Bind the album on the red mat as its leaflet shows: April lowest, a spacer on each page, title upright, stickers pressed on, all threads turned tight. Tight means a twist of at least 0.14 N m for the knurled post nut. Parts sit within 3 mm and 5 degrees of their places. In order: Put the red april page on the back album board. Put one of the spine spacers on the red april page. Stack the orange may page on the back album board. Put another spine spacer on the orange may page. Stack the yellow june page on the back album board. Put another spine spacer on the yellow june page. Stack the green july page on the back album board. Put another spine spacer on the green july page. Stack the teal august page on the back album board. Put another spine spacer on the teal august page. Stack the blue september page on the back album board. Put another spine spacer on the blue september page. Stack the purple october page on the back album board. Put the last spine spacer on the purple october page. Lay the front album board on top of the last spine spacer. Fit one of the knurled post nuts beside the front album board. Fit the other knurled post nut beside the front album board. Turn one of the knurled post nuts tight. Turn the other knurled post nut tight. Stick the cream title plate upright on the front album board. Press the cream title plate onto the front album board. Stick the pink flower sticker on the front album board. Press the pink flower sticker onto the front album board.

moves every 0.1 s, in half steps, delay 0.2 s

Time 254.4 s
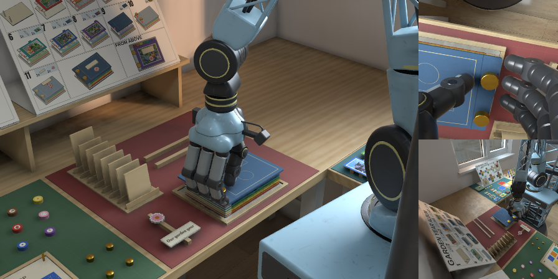C530 R507666496501600500454500411036t500469675i530529678m500529678r470528678e565499476

R498500499500422500500
R500500500500424500500e507502510
R500500500500424500500e503500499
R499498497500424500500
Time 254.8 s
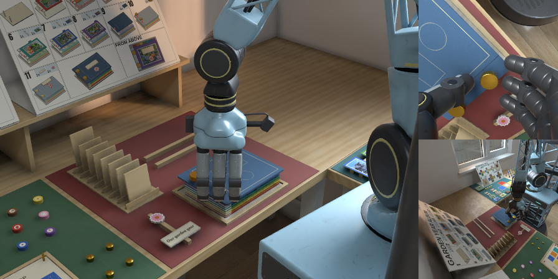C530 R506666497501600499510499401036t500469675i530529678m500529678r470528678e567500480

R498498499500424500500e500500500
R499500502500424500500e497498497
R498500499500424500500e495498496
R501500498500424500500e500500500
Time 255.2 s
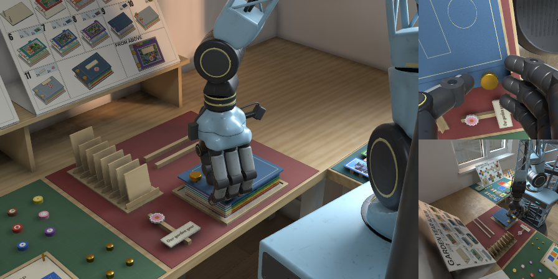C530 R506666496501600500560499420036t500469675i530529678m500529678r470528678e567500479

R500500500499442502500
R500500500499472502500e499500497
R500500500
hold
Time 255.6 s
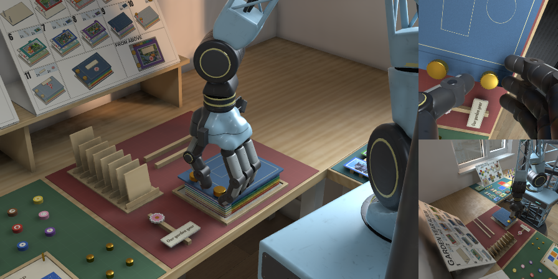C530 R506666497500600499586499450036t500469675i530529678m500529678r470528678e567500480

hold
R500500500500504500500t500501500i500499500m500497499r500498500
R500500500500508500500t500505500i500495500m500494499r500495500
R500500500500510500500t500508500i500492500m500490500r500491500
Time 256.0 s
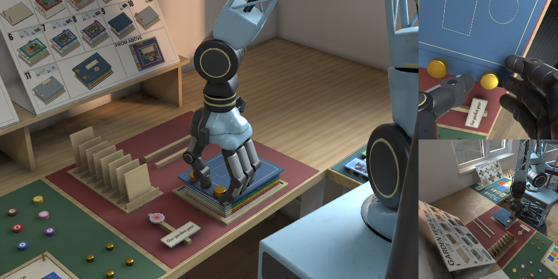C530 R506666496500600499586499449036t500469675i530529678m500529678r470528678e567500479

R502500501500514500500t500510500i500490500m500496500r500495500
R502500501501538498500t500504500i500496500m500500501r500495500
R499500502501566498500t500504500i500496500m500502500r500496500
R499500502500582500500t500501500i500501500m500497500r500499500
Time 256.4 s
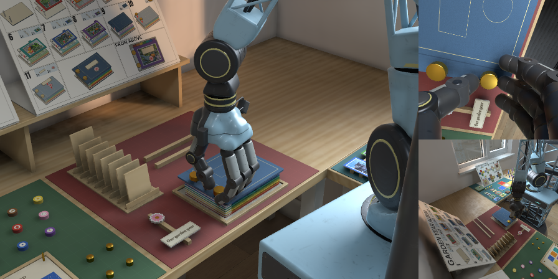C530 R506666496500600499578499437023t500477676i530520678m500523678r470521678e566500478

R502500501500586500500t500504499i500499500m500495499r500499500
R502500501500586500500t500506498i500498499m500493498r500498499
R500500500500584500500t500507497i500497499
R502500501500584500500t500507498i500496499m500493498r500496499
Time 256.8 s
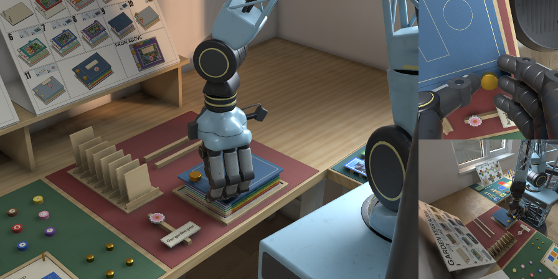C530 R506666496500600499529499404021t500479675i530519678m500523679r470519678e564499474

R503498499500584500500
R503500499501584498500
R503500499501584498500t500506498m500492498
R500500500500586500500i500499500
